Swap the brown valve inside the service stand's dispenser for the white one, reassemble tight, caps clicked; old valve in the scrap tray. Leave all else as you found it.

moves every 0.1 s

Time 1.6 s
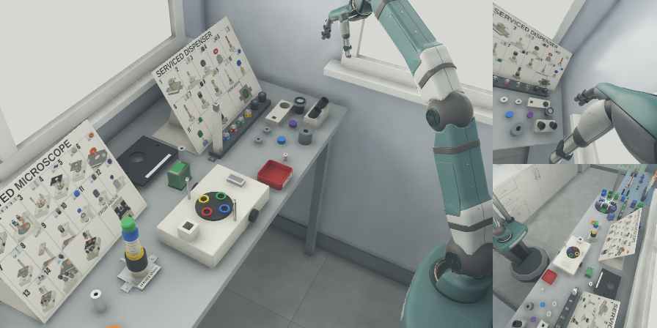C543 R565682573501600500458500591096t515488623i523605624m506606625e613670476

hold
hold
Ri501500500
Ri502500500m501500500
Rm502500500
Rm502500500
hold
Ri501500500
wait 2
B501500503
B504500512
B508500525
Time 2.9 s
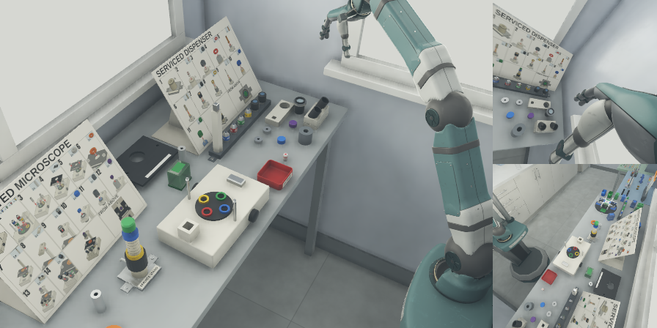C543 R563682573501600500457500590096t515488623i524605624m506606625e612670476

R498500500 B511500538
B514501549
R499500499 B517501558
B520501564
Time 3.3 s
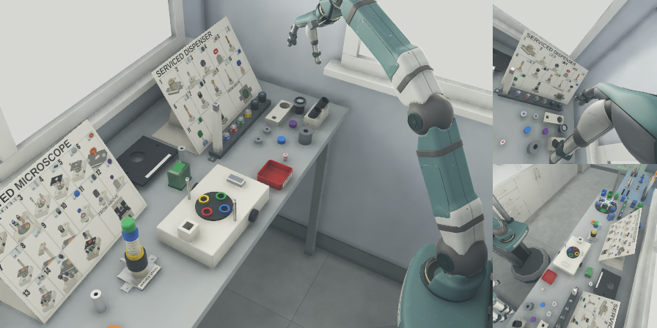C543 R537682562501600500444500583096t515488623i524605624m506606625e599670473

B522501570
B523502575
B523502577
R500500499 B523502575
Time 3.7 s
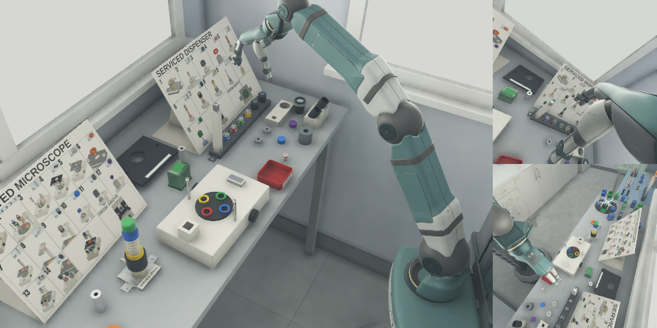C543 R500682538501600501427500569096t515488623i524605624m506606625e581670466

B522502572
B521502569
B519501562
B516501553
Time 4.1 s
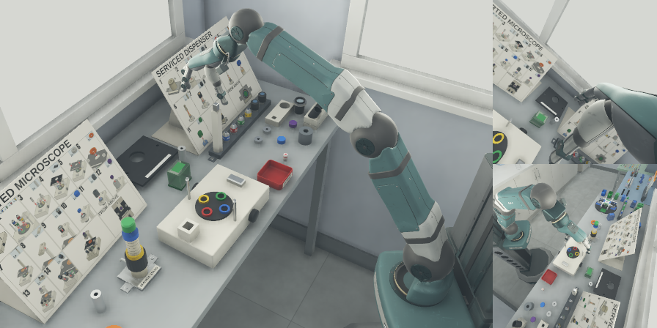C543 R471682509500600501414500552096t515488623i524605624m506606625e565670455

B513501544
R501499501 B510501534
B507501522
hold
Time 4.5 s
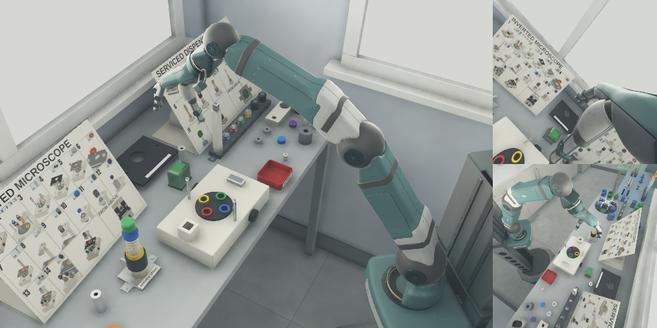C543 R459682492500600501409500542096t515488623i524605624m506606625e558670449

R501500501
hold
hold
hold
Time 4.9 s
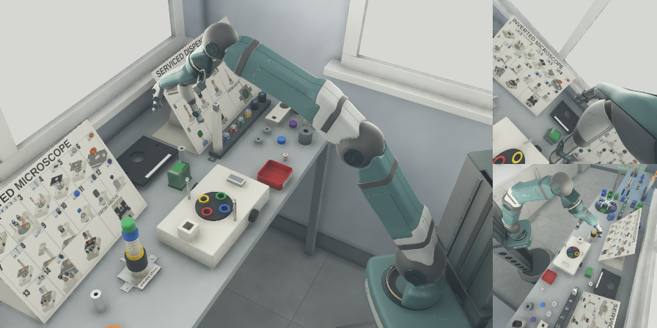C543 R459682493500600501409500543096t515488623i524605624m506606625e558670449

R499506494503495500500t500504501i500492501m500495500
R499514487506490499500
R499520479509485498500t500505501m500495500
R497524474511481498500t500505501m500495500
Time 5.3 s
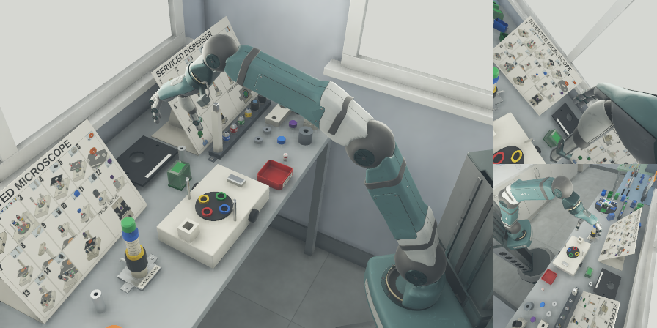C543 R459688488501600509404498529092t515492624i524598625m506602625e563666445

R497527472512479499500t500506501i500498500m500498500
R497528471513479499500t500515502i499493501m500493500
R498528471513478499500t500504500i500498500m500498500
R498528470514478499500t500511501i500495501m500493500
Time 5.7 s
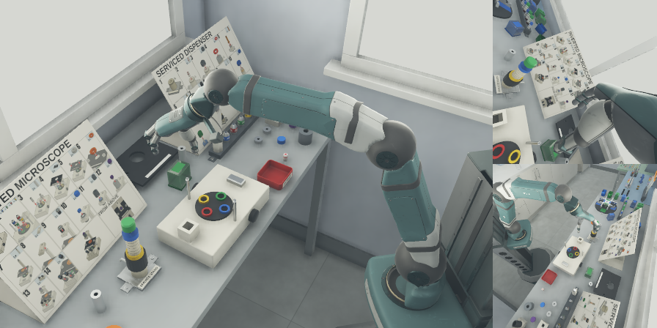C543 R458700477497596528400498497076t515503626i523593626m506596625e571662438

R498527470514479499500t500493499i500504500m500502500
R498527470513479499500
R499528470514479500500
R499527470514479500500i500502499
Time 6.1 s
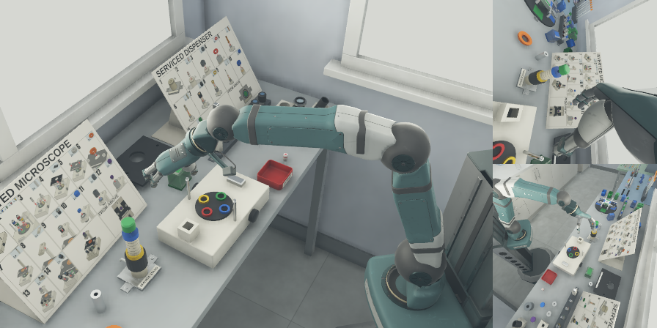C543 R457712465486588546406503465084t515497625i523596626m506597625e576660434

R500526470514480500500
R500526470514480501500
R501527470515480501500
R501527470515480501500
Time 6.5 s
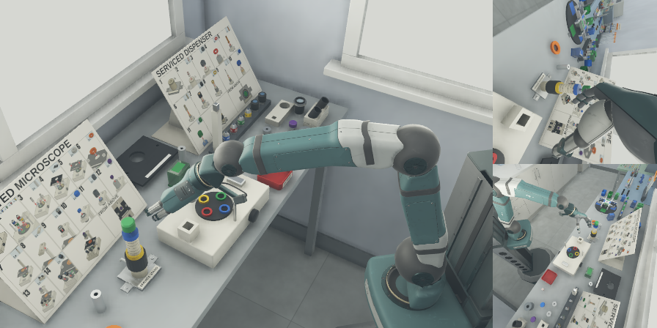C543 R456721455471577556419511443086t515497625i524597625m506598625e579659431

R498528471515480501500
R496529472515480502500
R491530476514483502500
R487528482512486501500
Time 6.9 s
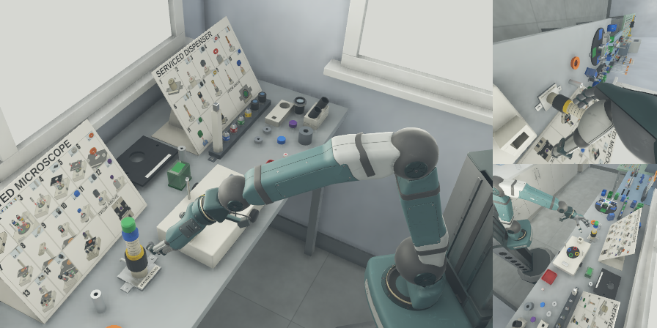C543 R453735442450561561440527424086t515496625i524597625m506598625e576659429

R486522489508490500500
R488515494505494500500
R493508497
hold
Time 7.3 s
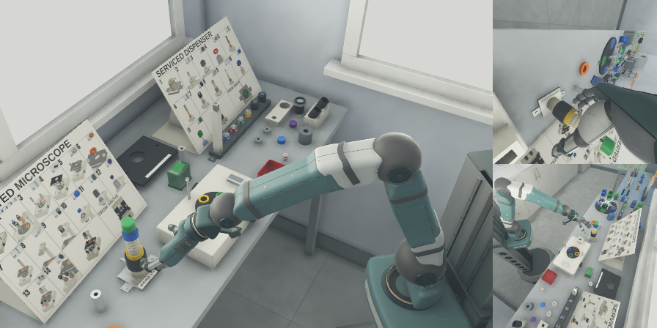C543 R448742439444555561448534421086t515496625i524597625m506598625e570662429

hold
hold
hold
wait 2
R497508497500499500500
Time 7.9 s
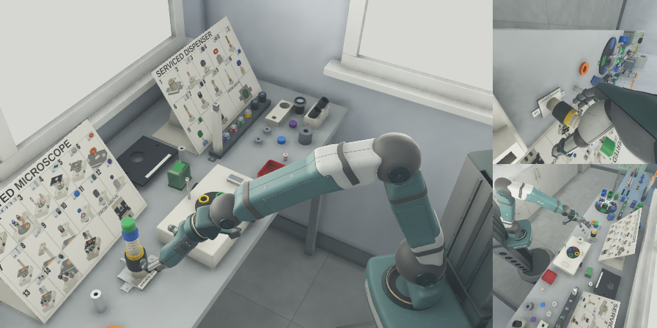C543 R448742439443555561448533421086t515496625i524597625m506598625e570662429

R492516493
R482519492500498500500
R473517494
R468511500500500501500
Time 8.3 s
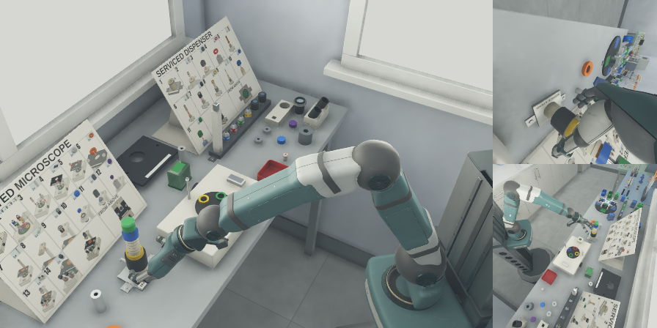C543 R439750436442556560449534421086t515496625i524597625m506598625e561666428

R470506506500501501500
R482502512500502500500
R495501517500503500500
R505499518500503501500
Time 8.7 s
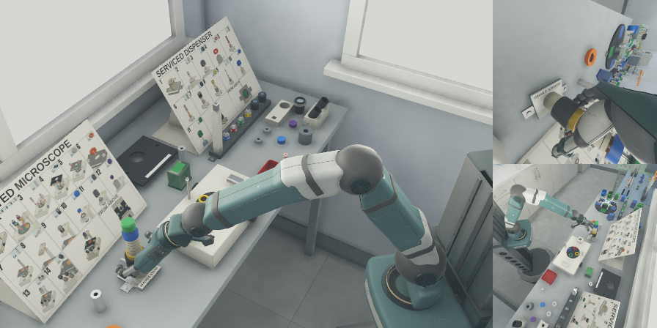C543 R433751441444555562447533422086t515496625i524597625m506598625e554670429

R510499517500503500500
R511500513500502500500
R510500510500502500500i501493502
R511501506i502488503m501497500
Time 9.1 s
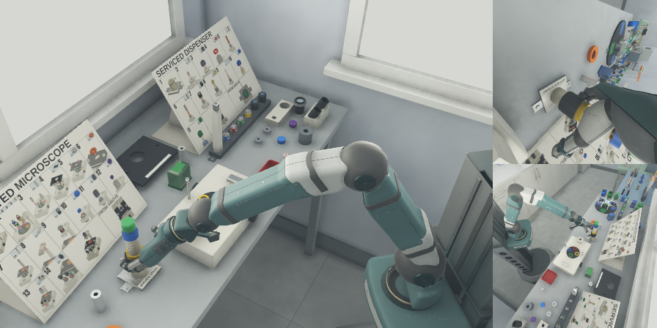C543 R436750446446555563444532424096t515496625i522611621m505604625e556668431

R512501502i502483505m502493501
R514501500501499498500i502479506m502491501
R516500497501498498500i503475506m503488501
R517501494i503470507m503485501
